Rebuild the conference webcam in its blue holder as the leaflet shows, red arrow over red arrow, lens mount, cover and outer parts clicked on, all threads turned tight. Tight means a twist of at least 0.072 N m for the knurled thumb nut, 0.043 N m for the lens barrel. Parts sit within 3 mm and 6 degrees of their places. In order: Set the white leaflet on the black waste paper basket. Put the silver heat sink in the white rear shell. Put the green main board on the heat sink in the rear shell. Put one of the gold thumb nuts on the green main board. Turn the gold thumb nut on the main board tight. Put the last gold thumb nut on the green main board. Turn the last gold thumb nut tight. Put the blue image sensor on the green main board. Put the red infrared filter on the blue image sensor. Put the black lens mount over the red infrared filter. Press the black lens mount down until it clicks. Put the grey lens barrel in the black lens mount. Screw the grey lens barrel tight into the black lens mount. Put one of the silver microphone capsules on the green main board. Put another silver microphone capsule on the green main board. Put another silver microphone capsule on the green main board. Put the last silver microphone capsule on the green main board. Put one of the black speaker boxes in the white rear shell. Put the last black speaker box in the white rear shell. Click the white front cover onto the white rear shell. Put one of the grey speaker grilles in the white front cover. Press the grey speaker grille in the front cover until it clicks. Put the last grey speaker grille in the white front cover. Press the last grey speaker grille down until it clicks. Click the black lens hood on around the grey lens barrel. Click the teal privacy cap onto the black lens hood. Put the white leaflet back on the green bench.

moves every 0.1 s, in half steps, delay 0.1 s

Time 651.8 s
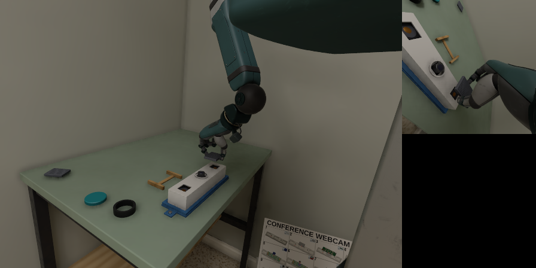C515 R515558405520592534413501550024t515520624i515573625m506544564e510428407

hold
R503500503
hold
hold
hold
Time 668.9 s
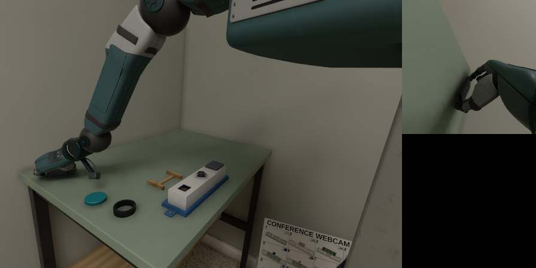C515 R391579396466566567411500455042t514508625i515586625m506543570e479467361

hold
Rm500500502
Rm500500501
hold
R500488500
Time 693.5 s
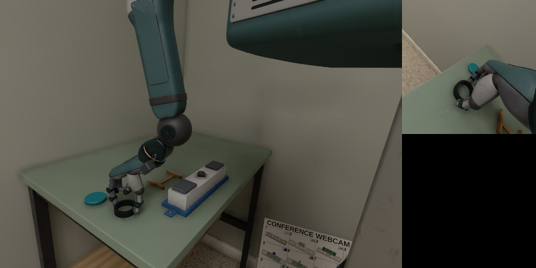C515 R458578358498600494406500534031t515513625i515575625m506544571e474438359

Rt501513499m500500497
R500496500t501510499i502488498m500500497
R500480500t500509499i501490498m500500497
R500458500t500508499i501491499m500500497
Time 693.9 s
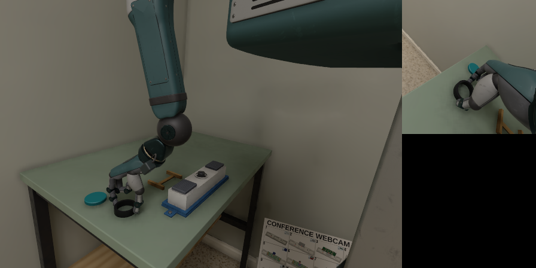C515 R458578358498600494406500534031t515513624i515575625m506544567e474438359

R500436500
R505426503500502500500t500511499i501490499m500501498
R521436514500506500500
R539454525500510500500t500510499m500501499
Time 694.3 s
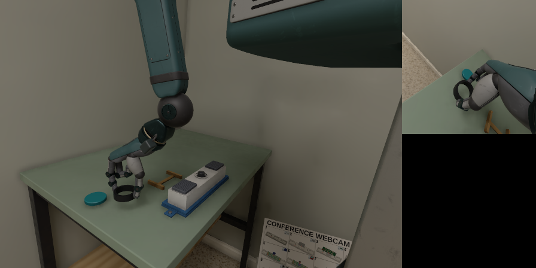C515 R459563359498600494406500535032t515513624i515575625m506544563e477423360

R558476538500516500500t500508500i501492499
R574494551500522500500t500507500i501493499
R583502555500526500500t500506500i501494499m500500501
R586502558501528498500
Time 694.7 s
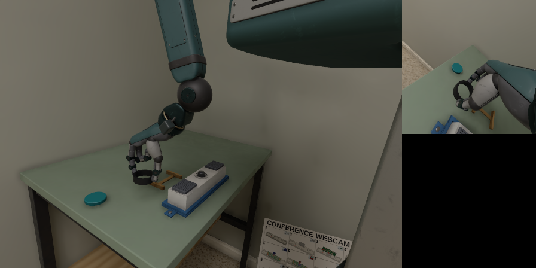C515 R472559367497600494412500548032t515512625i515575626m506545563e481422371

R587500560501530498500t500507499m500500502
R588500558500532500500t501510499i501491499m500500501
R586500558500534500500t501512498i501489498m500500499
R582500557500534500500t501513499
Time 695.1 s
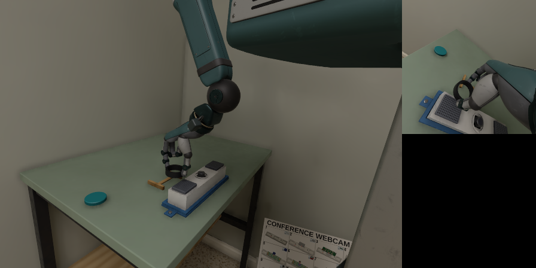C515 R488559378496600495423500564032t515513624i515575625m506545565e488425384

R572506548501530498500t500511499
R558512538501524498500t500510499i501490498
R535518524500514500500t500509499
R516522510500506500500i501491499
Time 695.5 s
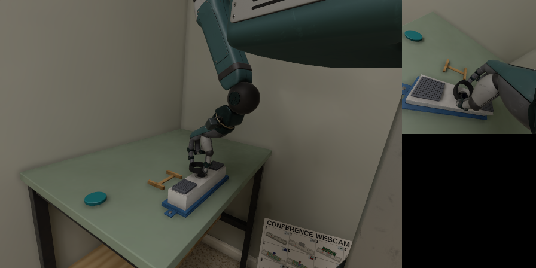C515 R504561388495600495440501580032t515513624i515575625m506545563e501430400

R507516506t501510499
Rt501512499i501489498
R501500502500500500500i501489498
Rt501510499i501490498
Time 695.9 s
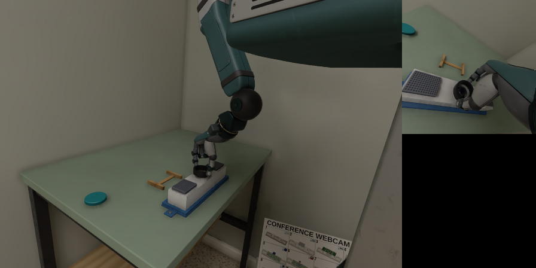C515 R505563389495600496442501581032t515513624i515575625m506545563e501432401

Rt500509499
Ri501491499
Rt500511499i501490498
Rt501513499i501489498
hold
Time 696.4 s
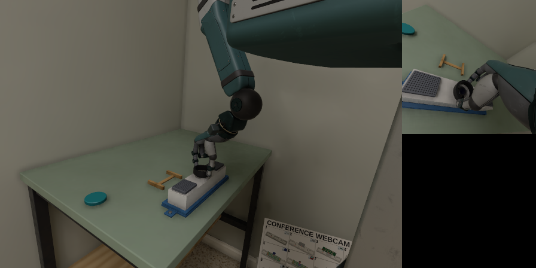C515 R505563389495600496442501581032t515513624i515574625m506545563e502432401

hold
R500504500500498500500t501511499
R498510499501498498500
R498512499
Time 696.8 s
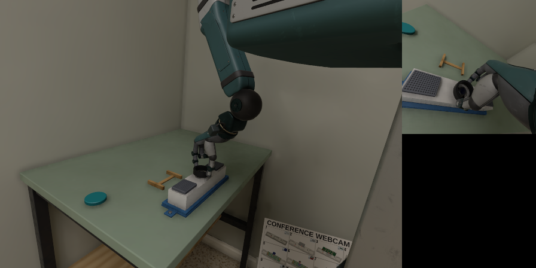C515 R505564389496600496441501581032t515513624i515574625m506545563e501433401

R500510500
hold
hold
hold
Rt500515498i501486497
